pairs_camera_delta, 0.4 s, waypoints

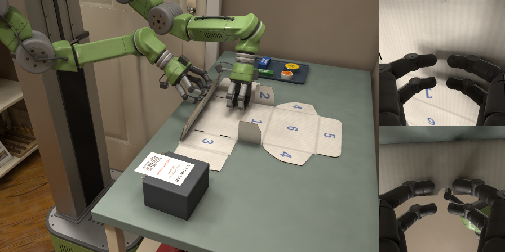R 52 -97 1102, 77 63 6, 37 -52 77, 22, tips 18 -16 132, 18 22 134, -18 15 131, -18 -15 131. L 152 -51 1141, -13 97 20, 36 -15 92, 12, tips 18 14 129, 18 -15 131, -18 -15 131, -18 15 130. Base. Camera 597, 0 -83 -55

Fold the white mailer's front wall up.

R: position x=+7 y=+34 z=-27 rotation rx=+5.1 ry=-7.2 rz=+11.5 grip=-8 thumb thumb_x=+0 thumb_y=+1 thumb_z=-1 index index_x=+0 index_y=-6 index_z=-2 middle middle_x=+0 middle_y=+0 middle_z=+0 ring ring_x=+0 ring_y=+0 ring_z=+0 | L: position x=-8 y=+16 z=+15 rotation rx=-1.4 ry=-1.2 rz=+1.4 grip=+9 thumb thumb_x=+0 thumb_y=+9 thumb_z=+5 index index_x=+0 index_y=+0 index_z=+0 middle middle_x=+0 middle_y=+0 middle_z=+0 ring ring_x=+0 ring_y=+4 ring_z=+3 | base forward=+0 left=+0 turn_left=+0.0
